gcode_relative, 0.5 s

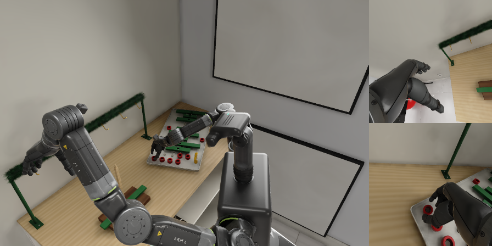R 507 -371 38, 33 27 -91, 62 -79 0, 23, tips 15 20 125, 15 73 125, 7 43 74, -10 41 66, -22 38 59. L 594 201 479, 0 0 -100, -100 0 0, 96, tips 15 12 123, 21 -106 124, 4 -106 125, -13 -107 122, -28 -104 102. Base. Camera 90 654 1031, 18 -79 -58, -98 -21 -2

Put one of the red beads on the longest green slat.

T1 G91 G1 X-0.5 Y0.0 Z-12.6 A0.0 B0.0 C0.0 S21.3
T1 M100 (thumb) 0.2 2.9 -0.6
